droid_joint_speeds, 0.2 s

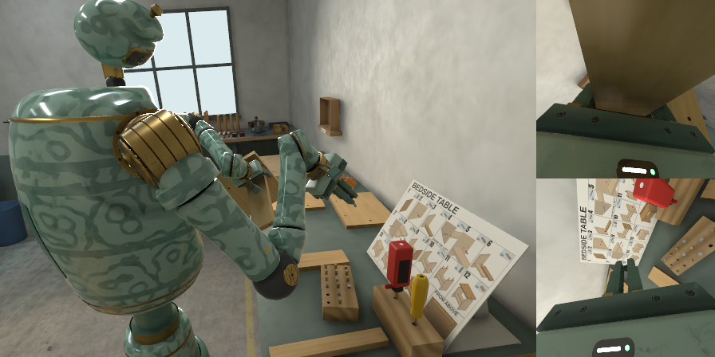R joints 27 17 -21 126 47 -140 -19, 488 -247 1128, 65 -26 -71, -75 -11 -65, 8. L joints 84 28 -113 117 73 -135 -150, 482 184 1072, 74 43 -52, -67 57 -47, 76. Torso joints 461. Base. Camera -90 -726 1443, 53 78 -32, 81 -58 -7

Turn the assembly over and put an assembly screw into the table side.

[0.00, 0.00, 0.00, 0.00, 0.00, 0.00, 0.00, 1.00, -0.03, -0.15, -0.32, -0.12, -0.67, 0.11, -0.37, 0.41, 0.000, 0.000, 0.000, 0.00]
